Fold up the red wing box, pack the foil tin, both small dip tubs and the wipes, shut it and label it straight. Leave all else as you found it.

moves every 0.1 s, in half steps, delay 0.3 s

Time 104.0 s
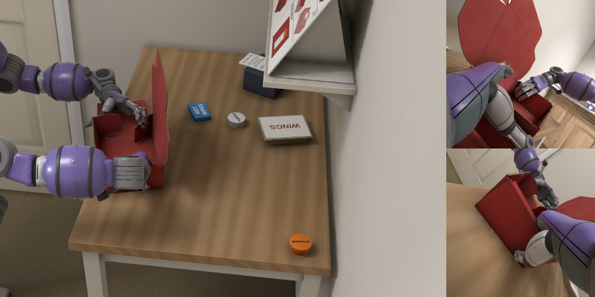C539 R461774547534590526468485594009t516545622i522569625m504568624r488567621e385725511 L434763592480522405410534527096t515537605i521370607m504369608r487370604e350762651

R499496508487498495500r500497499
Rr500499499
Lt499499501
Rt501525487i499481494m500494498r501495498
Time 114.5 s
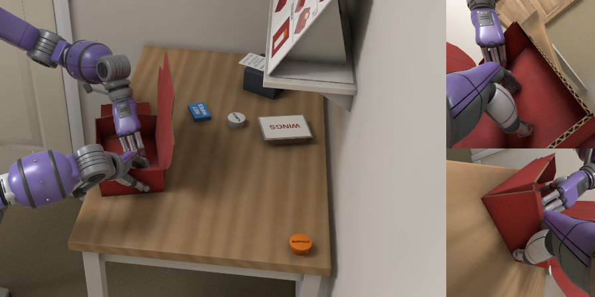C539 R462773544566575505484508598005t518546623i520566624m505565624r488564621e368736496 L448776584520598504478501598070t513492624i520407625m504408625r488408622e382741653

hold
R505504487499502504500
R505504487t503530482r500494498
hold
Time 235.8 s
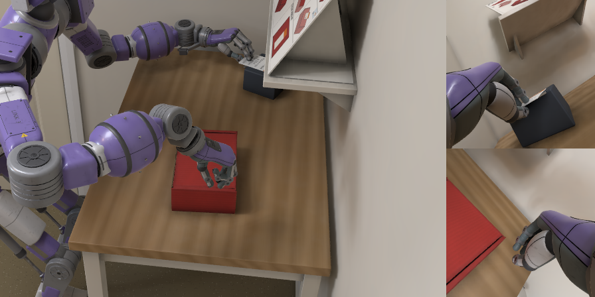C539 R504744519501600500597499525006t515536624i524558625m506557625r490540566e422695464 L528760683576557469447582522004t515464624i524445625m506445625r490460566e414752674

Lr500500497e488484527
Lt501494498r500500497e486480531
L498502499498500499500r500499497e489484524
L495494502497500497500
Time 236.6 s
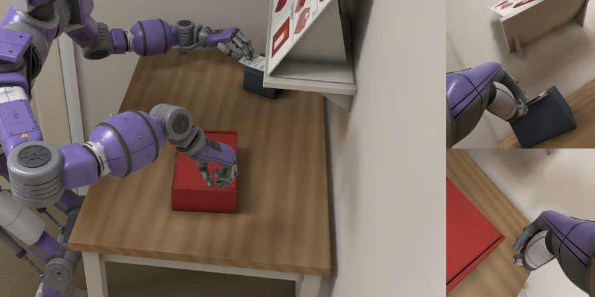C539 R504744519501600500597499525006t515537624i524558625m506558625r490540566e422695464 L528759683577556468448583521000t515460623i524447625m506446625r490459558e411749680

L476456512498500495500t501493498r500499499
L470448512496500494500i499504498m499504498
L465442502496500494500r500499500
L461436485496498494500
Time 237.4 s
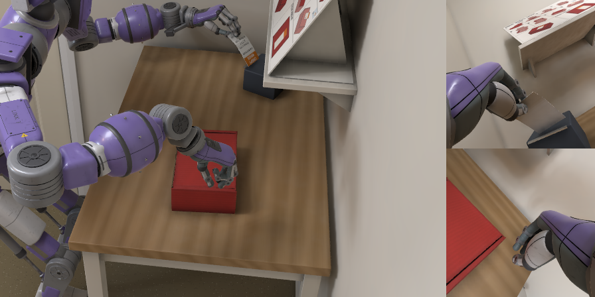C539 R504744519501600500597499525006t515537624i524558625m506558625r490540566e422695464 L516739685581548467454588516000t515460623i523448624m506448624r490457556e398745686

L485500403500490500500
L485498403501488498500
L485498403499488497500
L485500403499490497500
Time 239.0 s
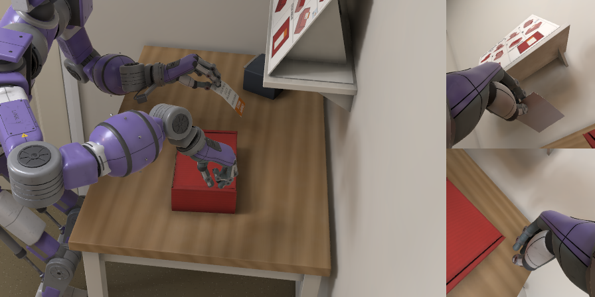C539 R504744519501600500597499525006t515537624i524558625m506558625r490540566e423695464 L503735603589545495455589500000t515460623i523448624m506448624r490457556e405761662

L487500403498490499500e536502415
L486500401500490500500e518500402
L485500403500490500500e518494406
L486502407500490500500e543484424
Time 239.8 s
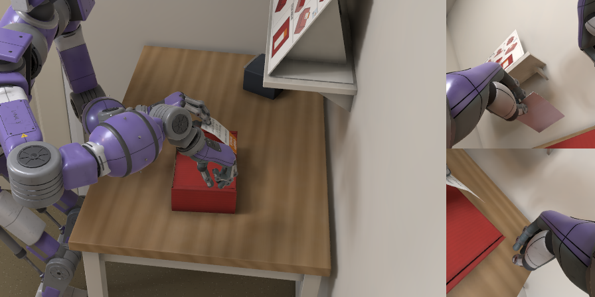C539 R504744519501600500597499525006t515537624i524558625m506558625r490540566e422695464 L496735560589544510456590492000t515460623i523448624m506448624r490457556e417764619

L482536502e509500516
L482532502e498502512
L483526500e491504507
L483524500
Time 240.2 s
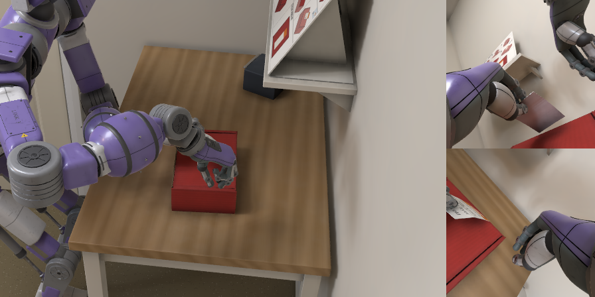C539 R504744519501600500597499525006t515537624i524558625m506558625r490540566e422695464 L493742554589544512457590492000t515460623i523448624m506448624r490457556e423762618

L485524501
L489524502
L491518501
L496508500
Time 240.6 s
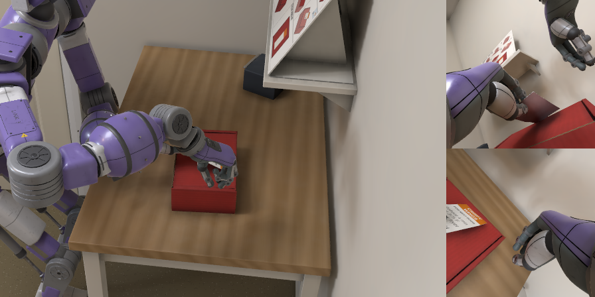C539 R504744519501600500597499525006t515537624i524558625m506558625r490540566e422695464 L489749554589544512457590492000t515460623i523448624m506448624r490457556e422763620

hold
hold
R503502525501500509500 L500500504500502500500
R508504552501502515500e552496526 L501500509500506500500
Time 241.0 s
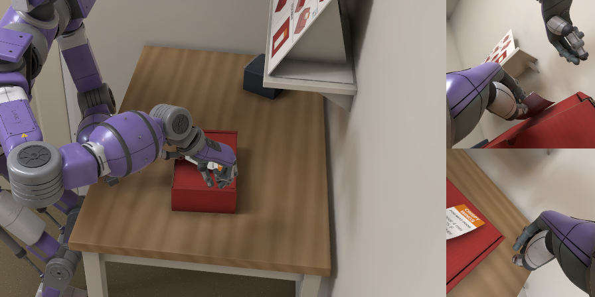C539 R504744519501600500597499525006t515537624i524558625m506558625r490540566e422695464 L487752554589544512457590492000t515460623i523448624m506448624r490457556e420764621

R512506569501506520500e567494538 L503500510500508500500
R512508577502508522500e570500546 L503500510500508500500
R513508580502506522500e572498553
R512508577503506520500 L499500502500502500500
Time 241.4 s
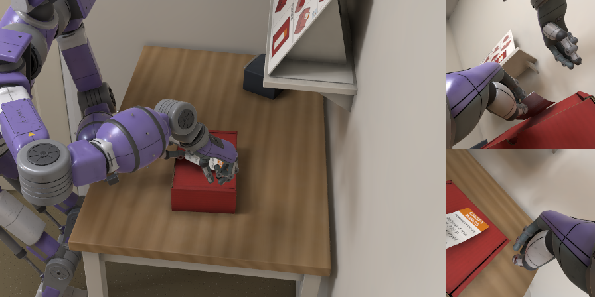C539 R505745524495600500597505525006t515537624i524558625m506558625r490540566e428694467 L488753555589544510457590493000t515460623i523448624m506448624r490457556e420764623

R510504564502506518500
R508504548501504513500
R503502525
hold
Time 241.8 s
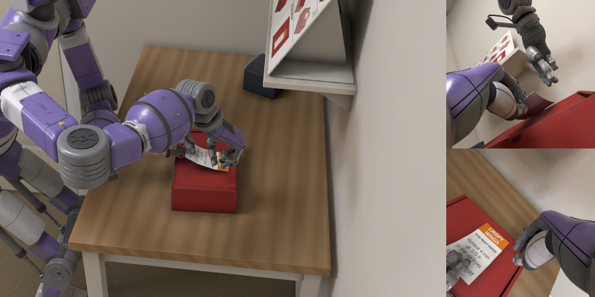C539 R507746541479598503596520520006t515537624i524558625m506558625r490540566e443694478 L488753556590544507456590494000t515460623i523448624m506448624r490457556e421764626

R500500500
hold
R501502503
R500506513 L501500498500498500500
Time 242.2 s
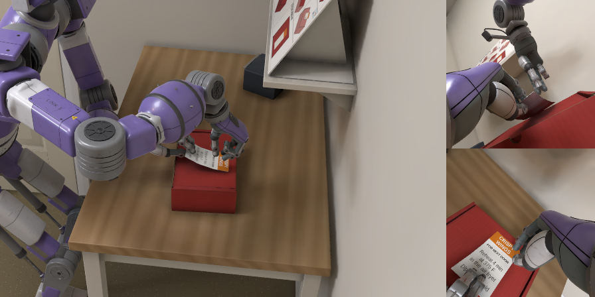C539 R507747548473596504595526518006t515537624i524558625m506558625r490540566e448694483 L488752556590544507456590494000t515460623i523448624m506448624r490457556e421764626

R499514525 L500500496500496500500
R501524526
R501530520
R500528513
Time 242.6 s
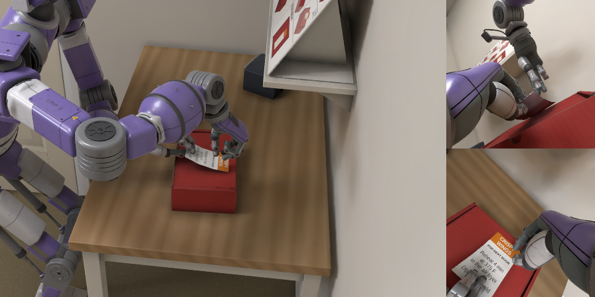C539 R507747549473596504595526518006t515537624i524558625m506558625r490540566e449695484 L488752556590544507456590494000t515460623i523448624m506448624r490457556e421764626

R499524508
R500520504
R499518502
R500516500
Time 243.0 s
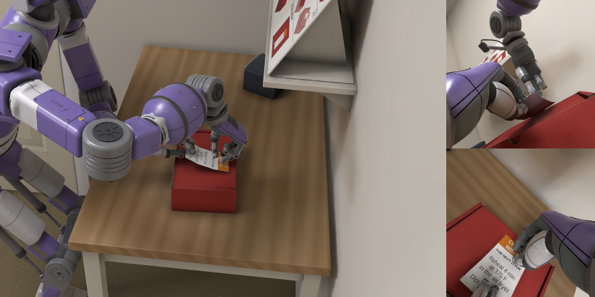C539 R507753554473596504595526518006t515537624i524558625m506558625r490540566e451698487 L488752556589544508457590494000t515460623i523448624m506448624r490457556e420764625

R500516500 Lt500492497i499504499m500504499
R498518499
R499520497499500502500
R497520497m501503502
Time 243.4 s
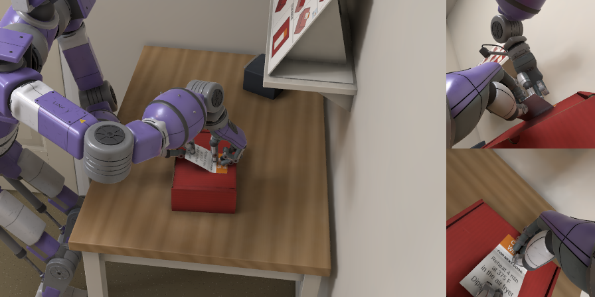C539 R507757554473596504595526518005t515537624i523557625m506556624r490540566e451700488 L488752556589544508456590494000t515460624i523449624m506448625r490457556e420764625

Ri501505502m501505503
Ri501506502 Lt500491497m500505497
Ri502507503m501507504
Ri502508503m501508504 Lt500493498i500502499m499504498
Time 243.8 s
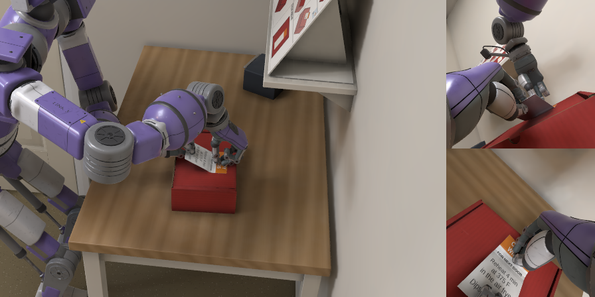C539 R508757555474596504595525518002t515537624i523553624m506554623r490540566e451700488 L488752556590544508457590494000t515460623i523449625m506448625r490457556e420764625

Ri502509503 Lt500498500i500501500m499501500
Ri502510503m501509504 Lt500501500i500499500m500499500
Lt500501500i500499500m500499500
Ri502511503m501510505 Lt500502500i500498500m500498500
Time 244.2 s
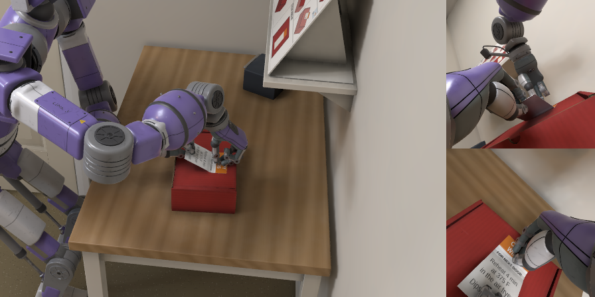C539 R508757555474597504595525518002t515537624i523553624m506554624r490540566e451700488 L488752556590544508457590494000t515460624i523449625m506448625r490457556e420764625

Rm500511505 Lt500503500i500497500m500497500
Ri502512503 Lt500507500i500493500m500493500r500501502
Rm500512505 Lt500508500i500492500m500492500r500501505
Ri502513504 Lt501508500r500501505
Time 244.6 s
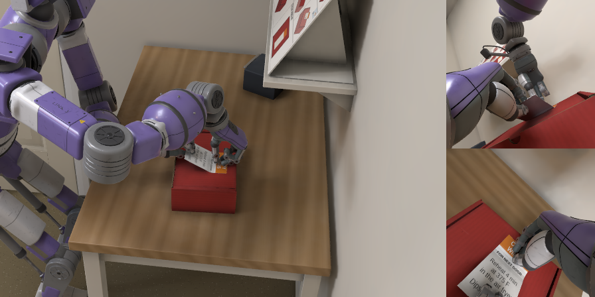C539 R508757555474596504595525518003t515537624i523554624m506554624r490540566e451700488 L488752556590544508457590494001t514462624i523447625m506446625r490457556e420764625

Ri502513504m501512506 Lt501506500i500496501r500501505
Ri503514504m501513506 Lt501504500r500501505
Lr500502504
Ri503515503 Lt502500500
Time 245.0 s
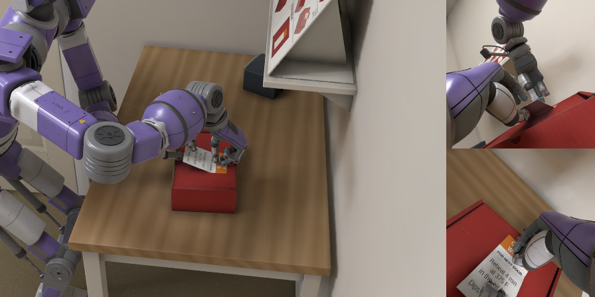C539 R508757555474596504595525518004t515537624i523555625m506555624r490540566e451700488 L487752556590544508457590494018t514471624i523439625m506438625r490458561e420764625

Rm501514506 L501500498
Lt502498501r500500501
Ri503515504 L496498499
Ri503515504m501515506 L494498500t502497500
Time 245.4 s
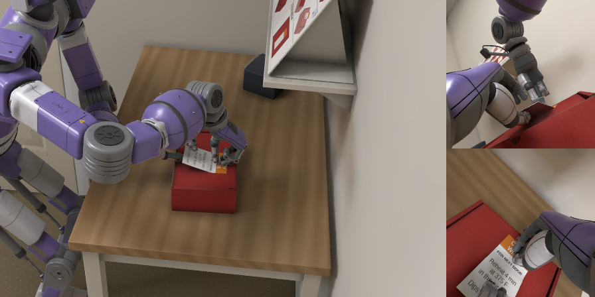C539 R508757555474596504595525518004t515537624i523555625m506556624r490540566e451700488 L488752556590544508457590494022t514474624i523438626m506437625r490460565e420764625

Ri503516504 L494498500
Rm501516506 L490498498t501497499
L488498498t500497499
Ri504517503 L482496497
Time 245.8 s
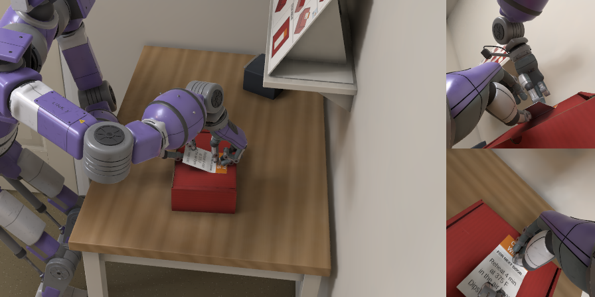C539 R508757555474596504595525518004t515537624i523556625m506556625r490540566e451700488 L487752556590544508457590494021t516473625i523438626m506437625r490460566e420764625

Ri504517503m501516506 L474500501t499498500
L463504503
L454506502t499499500e477504504
L452504501e480504503
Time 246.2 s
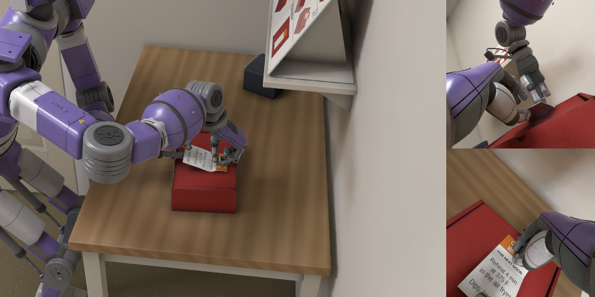C539 R507757555474597504595525518005t515537624i524557625m506557625r490540566e451700488 L483751556590544508457590494018t516470624i523438626m506437625r490460566e419765625

L459504502
L467506503
Rm501516506 L480504501
Ri503515503
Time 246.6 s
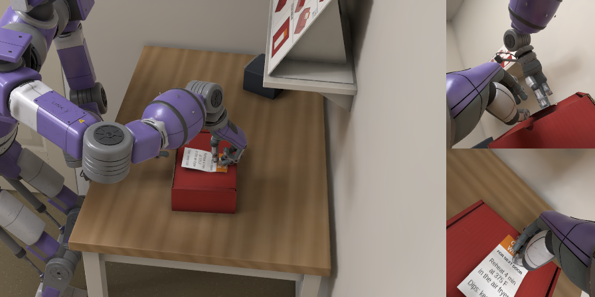C539 R508757555474597504595525518006t515537624i524558625m506557625r490540566e451700488 L473752556590544508457590494016t515469624i523438626m506437625r490460566e414766625

hold
hold
hold
hold
L505502498
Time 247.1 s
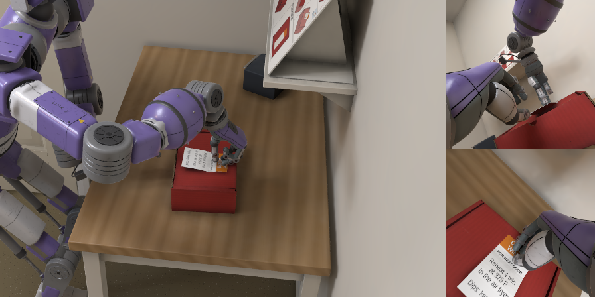C539 R508757555474597504595525518006t515537624i524558625m506557625r490540566e451700488 L469752556590544508457590494016t515469624i523438626m506437625r490460566e411767626

hold
L504502500
hold
Rm502517506
L504504500499500502500
R498522499i503514503 L501516498500506511500
R498520499 L499530497503512520500
R498518499m501517506 L499536497503514527500
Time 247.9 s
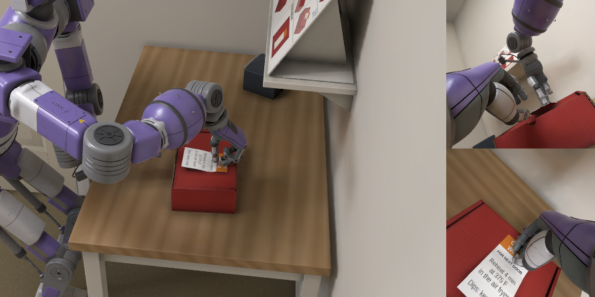C539 R508757555474597504595525518006t515537624i524558625m506557625r490540566e451700488 L469752556590544508457590494016t515469624i523438626m506437625r490460566e411766626

Ri502514503 L500538496501516526500
R498516499 L500538496501516526500
R498514499i502513503 L500536496501516526500e503498520
L504534495502514524500
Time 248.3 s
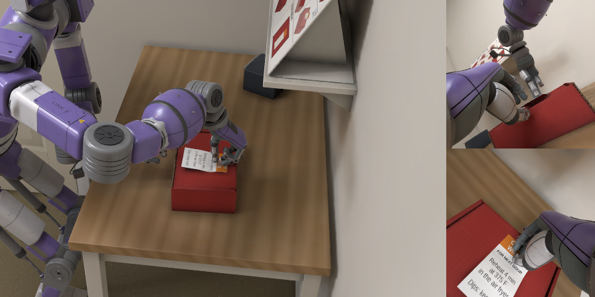C539 R507757554474596504595525518006t515537624i524558626m507558625r490540566e451700488 L468758555583555503445584498016t515469624i523438626m506437625r490460566e409767628

R500512500i502511502m501515505 L510528497502510518500
Ri502510502m501514505 L515520499500506511500
Ri502509502 L518510498500504504500
R495514509i502508501m501513504 L520508499
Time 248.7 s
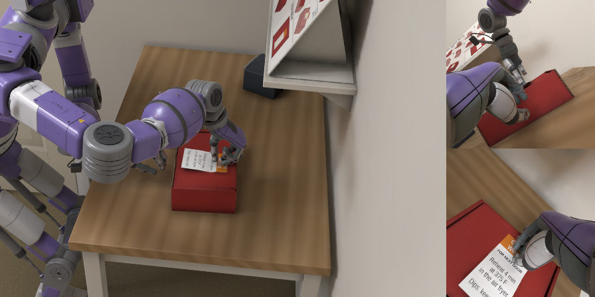C539 R507756554474596504595525518008t515537624i524560627m506559626r490540566e451700488 L468766554572569494431572506016t515469624i523438626m506437625r490460566e409767633

R487514518i502507501m501512504 L519506501
R474514524m501511504e503500503
R463514520i501503500m501509503 L504502501
R457516512i501500500m501507503
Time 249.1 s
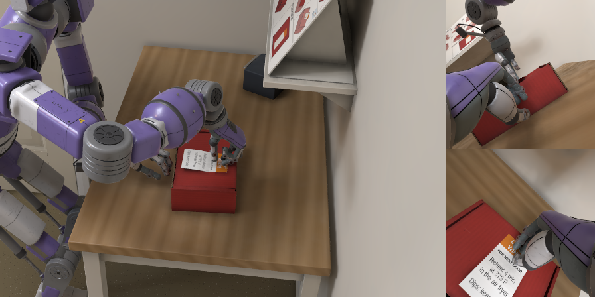C539 R507756555474596504595525518010t515537624i524562627m506560627r490540566e451700488 L471770554568573492427568509016t515469624i523438626m506437625r490460566e411767634

R455516506i499497499m501505502
R452516503i498493499m501503502
R450518502i498493499m501502502
R450518502i499495499m500501502 Lm500498501
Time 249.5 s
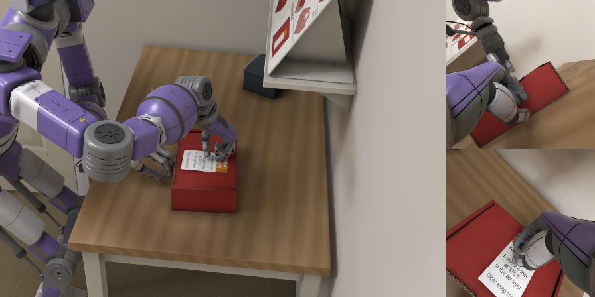C539 R501756559475597504595524518013t515537624i526566627m507564627r490540566e451699487 L472770554568573492428568509016t515469624i523438626m506439625r490460566e411767634

R452514501m500501502
R455512500m500501502
R462510499 Lm500497501
R485498494e495488492
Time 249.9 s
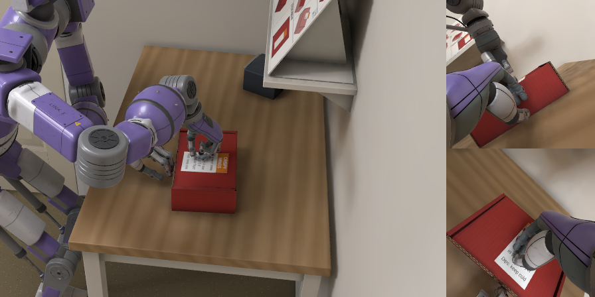C539 R492756559475597504595524518008t515537624i524558626m507561627r490540566e448700484 L472770554568573492428568509016t515469624i523438626m506439625r490460566e411767634

R512484485m500503501e498482495
R543482478e501486498
R564486473m500497498
R571492471
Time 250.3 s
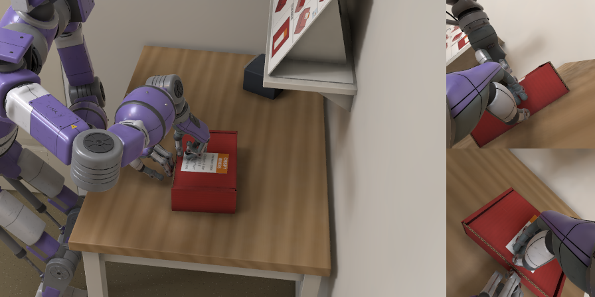C539 R485756559474596504595525518007t515537624i524557626m507559627r490540566e446700482 L472770554568573492428568509016t515469624i523438626m506438625r490460566e411767634

R570496473m500497498
R558506477
R542514486
R524520492
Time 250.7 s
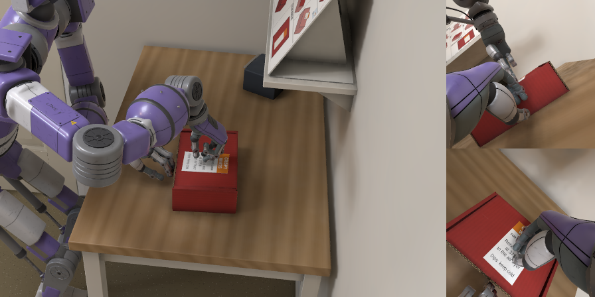C539 R497753554473596504595526518007t515537624i524557626m507559626r490540566e447698483 L472770554568573492427568509016t515469624i523438626m506437625r490460566e411767634

R510522495
R492514499
R474508501 Lm500499500
R461508500
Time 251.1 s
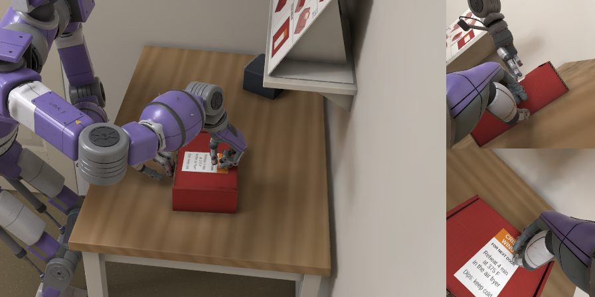C539 R507756550473596504595526518006t515537624i524557626m507557625r490540566e449699485 L472770554568573492427568509016t515469624i523438626m506437625r490460566e411767634

R458508499m500501501e485496484
R457508501
R460506500i500502500m499502501
R457506501
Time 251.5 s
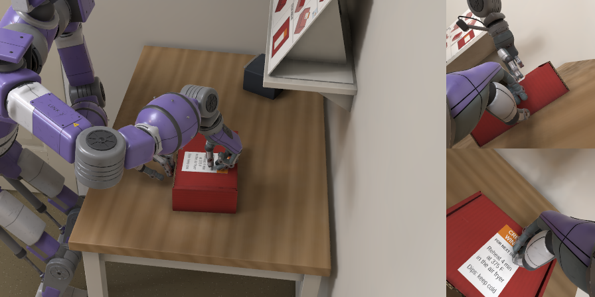C539 R503757550474596504595525518005t515537624i523556625m507557624r490540566e447700483 L472770554568573492427568509016t515469624i523438626m506437625r490460566e411767634

R457506501i501502501m500502502
R459506502i501502501
R457506501
R459508502m500502501 Lm500500501
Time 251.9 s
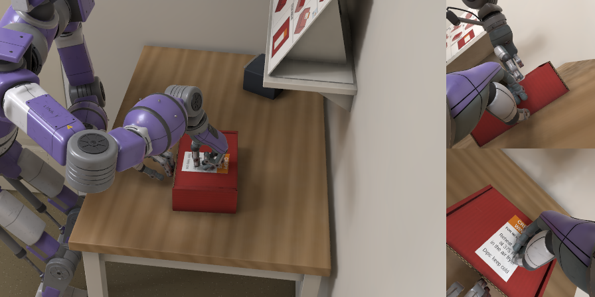C539 R495757550474596504595525518005t515537624i523557625m506557625r490540566e444699479 L472770554568573492427568509016t515469624i523438626m506437625r490460566e411766634

R466506500
R477494500m500503501
R489482500
R498476499i500499500m500501500 Lm500500499
